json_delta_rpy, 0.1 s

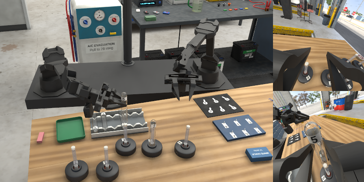R 620 -85 1094, 19 93 -32, 98 -20 0, 21. L 619 152 1102, 91 -15 -38, -16 -99 0, 38. Camera 1476 -137 1713, -83 10 -55, 11 99 1

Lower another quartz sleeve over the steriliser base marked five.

{"right": {"position": {"x": 0.2, "y": 0.1, "z": -1.7}, "rotation": {"roll": 0.0, "pitch": 0.1, "yaw": -0.1}, "grip": 0.26}}
